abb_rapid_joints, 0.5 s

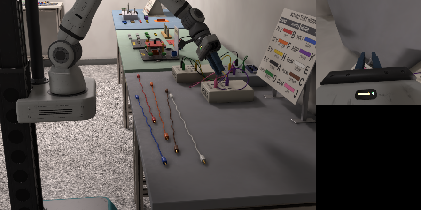R joints 14 24 106 -61 33 19, 627 -249 181, 34 -57 -74, -15 75 -64, 20. Torso joints 462. Base. Camera 219 -1826 590, 11 94 -32, 99 -12 -1
MoveAbsJ [13.9,24.5,106.2,-61.4,32.5,18.9], vmax, fine, tool0;
g_MoveTo 20.2;
Set_torso [461.6];
Set_base [0.0,0.0,0.0];

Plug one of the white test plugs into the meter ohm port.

MoveAbsJ [22.0,27.0,106.6,-68.9,31.8,0.0], vmax, fine, tool0;
